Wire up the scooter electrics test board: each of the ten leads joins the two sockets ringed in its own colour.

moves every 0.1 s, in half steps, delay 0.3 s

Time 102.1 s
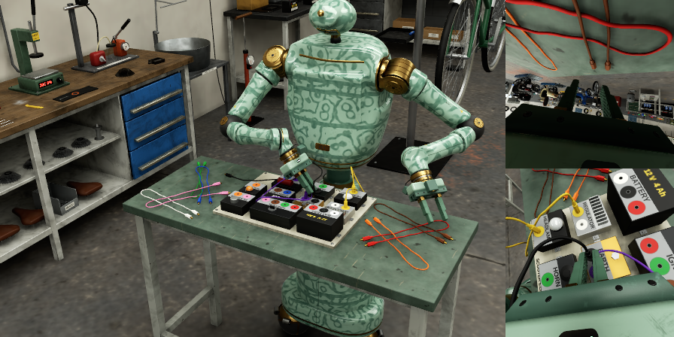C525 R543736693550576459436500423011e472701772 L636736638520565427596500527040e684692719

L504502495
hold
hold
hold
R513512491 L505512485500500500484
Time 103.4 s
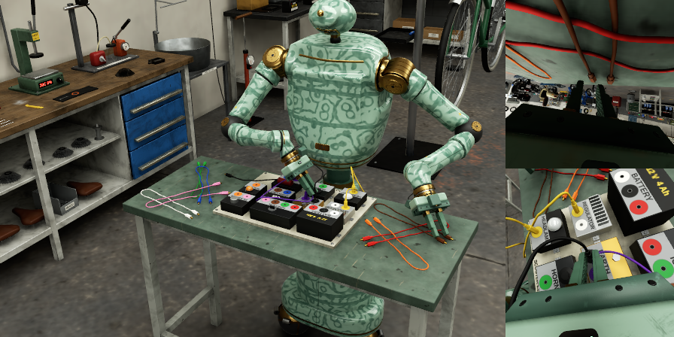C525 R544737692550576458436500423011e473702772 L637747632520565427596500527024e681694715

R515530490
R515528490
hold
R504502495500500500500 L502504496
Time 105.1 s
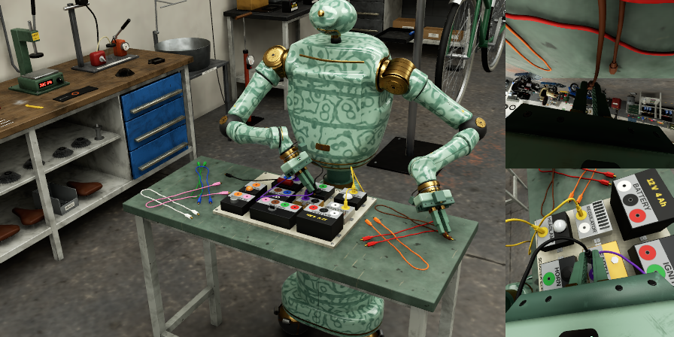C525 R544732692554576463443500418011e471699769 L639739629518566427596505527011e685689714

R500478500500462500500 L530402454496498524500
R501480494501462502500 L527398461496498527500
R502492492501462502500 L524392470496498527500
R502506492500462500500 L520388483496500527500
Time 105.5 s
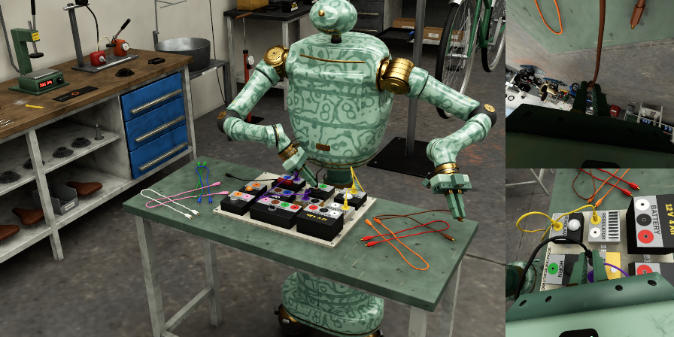C525 R546727692562575479469500405011e470692762 L645720618507567426593522529011e690678712

R501516494500462500500 L508388497496500527500
R499520498500460500500 L500388512497498528500
R498524501500462500500 L494390523497498528500
R498524501500464500500 L487392532497500528500
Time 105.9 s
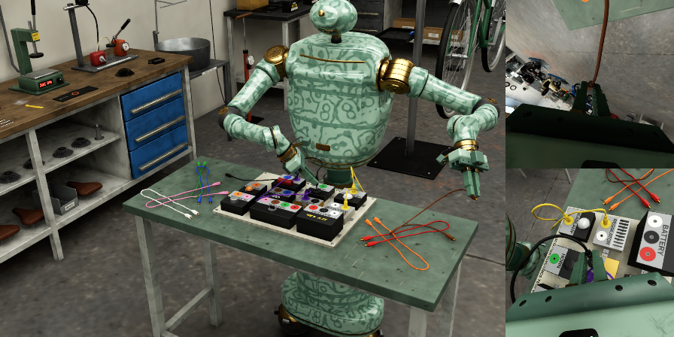C525 R546726690566576498496501400011e472686753 L650698612495565425587540529011e692674712

R498528501499468503500 L482394542498500530500
R498530501499474503500 L477396549498500530500
R498530501500486500500 L474402552498500530500
R500526500 L472402556499500532500
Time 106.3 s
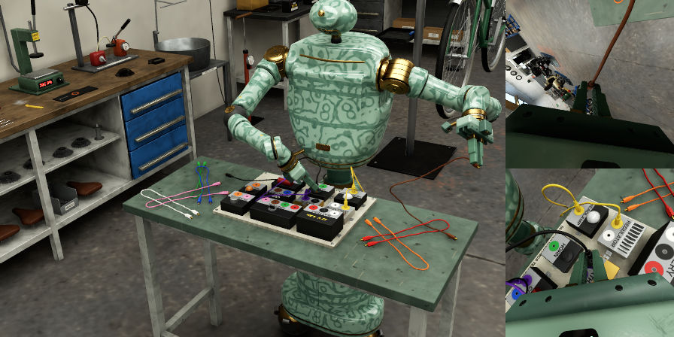C525 R546730690564575517524501403011e478682745 L649675616483561423577557528011e693673713

R501516502 L469402558500500533500
R500506500498500501500 L469406558499502532500
L467406559497502533500
R500502500 L468404561498500534500
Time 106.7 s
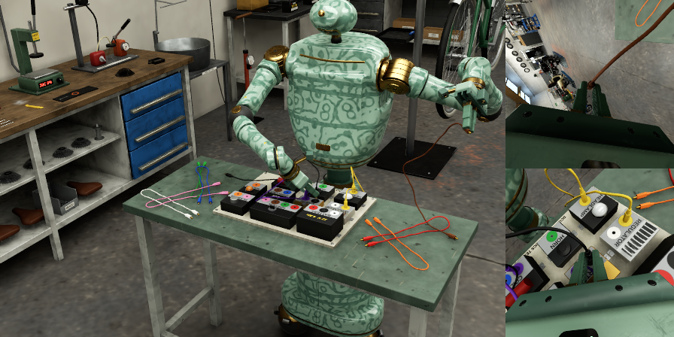C525 R546737690561575525536501407011e483682742 L644653626470555422562574528011e693671712

L468402561500500536500
L469402558500500533500
L472404552500500533500
L474410545499500532500
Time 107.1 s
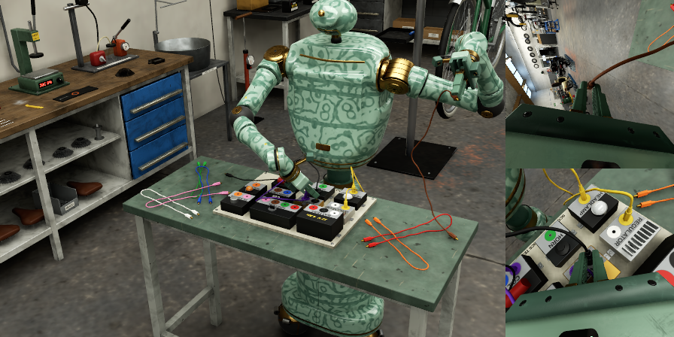C525 R546737690561575525536501407011e483682742 L637633639458545421543586527011e694666709

L479418537499502520500
L484426530499502510500
L489436519
L493446512
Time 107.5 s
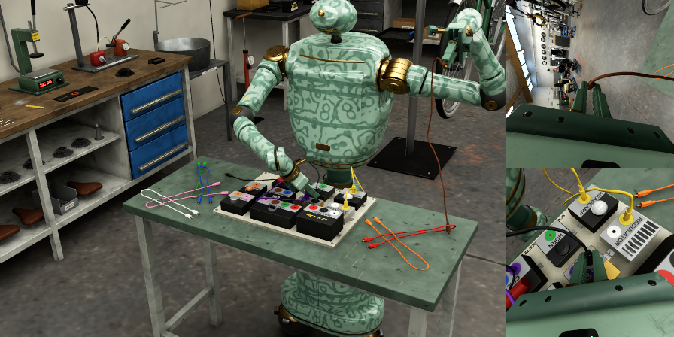C525 R546737690561575525536501407011e483682742 L632612650449533421521594526011e693657703

L497458507
L498472504
L499496503
L500524500
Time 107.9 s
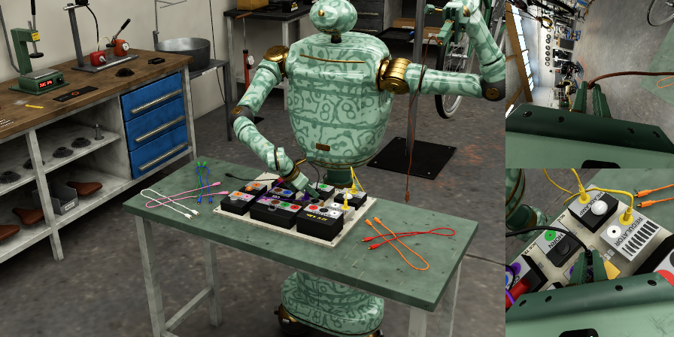C525 R546737690561575525536501407011e483682742 L629599654447531421517595526011e690646695

L502552499
L502570499e522558545
L501566502e518552546
L499552503
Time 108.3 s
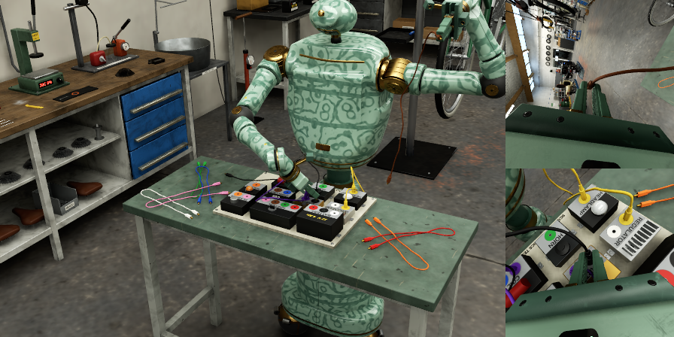C525 R546737690561575524536501407011e483682742 L629597655447531421517595526011e689645695

L498528501
hold
hold
hold
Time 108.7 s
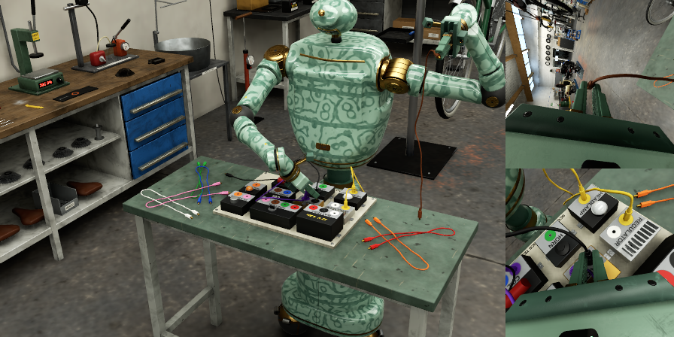C525 R546737690561576524536501407011e483682742 L629611655447531421517595526011e693657703

hold
hold
hold
L498498504
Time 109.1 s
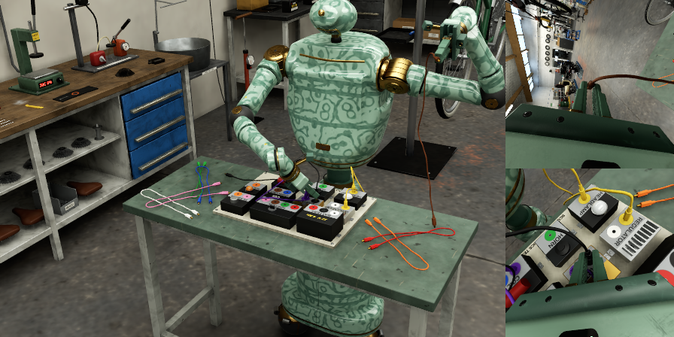C525 R546737690561575524536501407011e483682742 L629612655447531421517595526011e693658704

hold
hold
hold
hold
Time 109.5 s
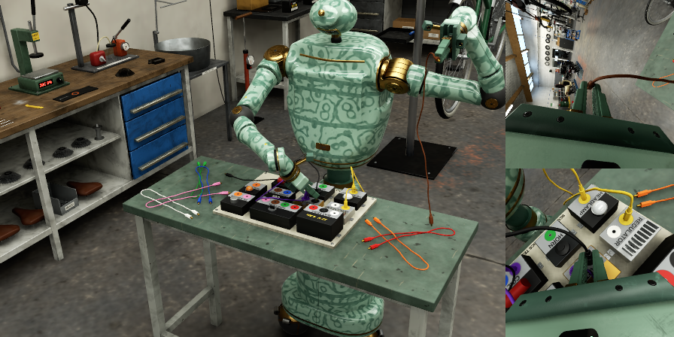C525 R546737690561575524536501407011e483682742 L629612655447531421517595526011e693658704

hold
hold
hold
hold
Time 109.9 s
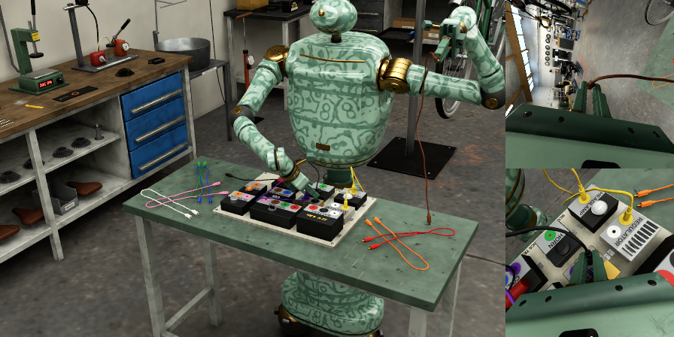C525 R546737690561575524536501407011e483682742 L629612655447531421517595526011e693657704

hold
hold
hold
hold
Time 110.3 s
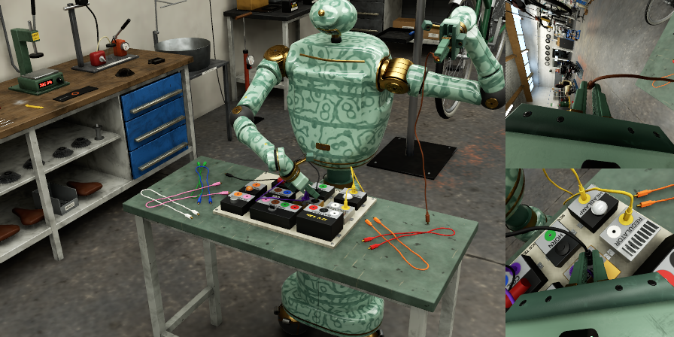C525 R546737690561575524536501407011e483682742 L629612655447531421517595526011e693657704

hold
hold
hold
R496500505
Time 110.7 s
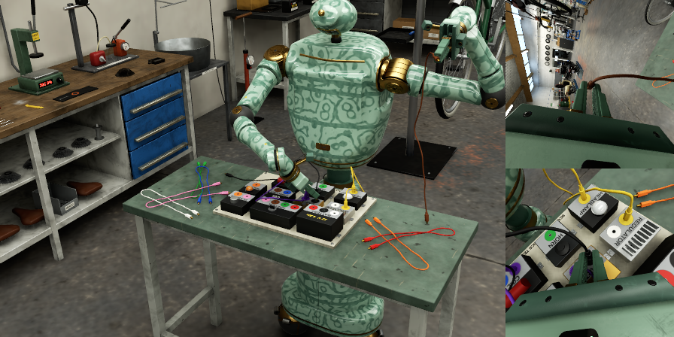C525 R546737690561575524536501407011e483682742 L629612655447531421517595526011e693657704

R494502509
R494504509
R498506504
R498508501
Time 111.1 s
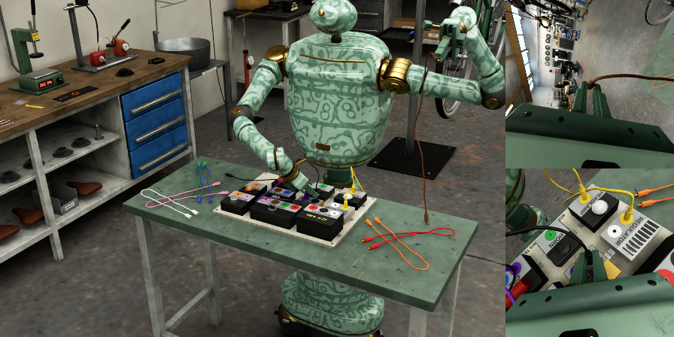C525 R545737691561576524536501407011e483682742 L629612655447531421517595526011e693657704

R500510500
R500514500
R500516500
hold
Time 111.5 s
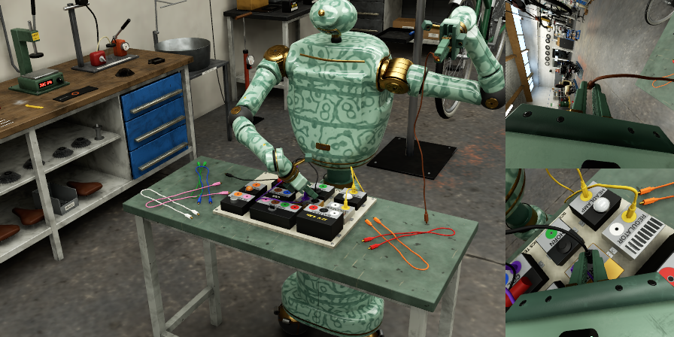C525 R545739691561575525536501407011e482682743 L629612655447531421517595526011e693657704

hold
hold
R500512500
R500516500
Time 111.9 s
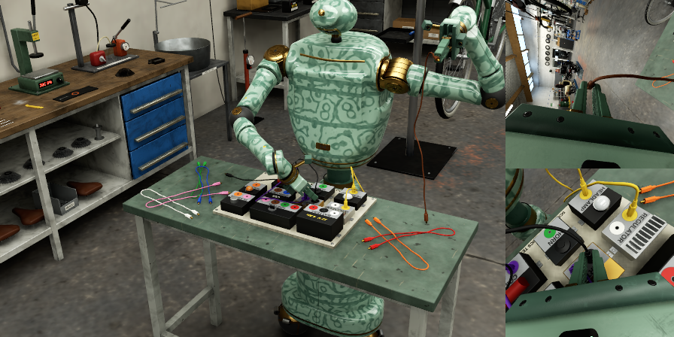C525 R545740691562575525536501407011e483683743 L629612655447531421517595526011e693657704

hold
hold
hold
R500518500
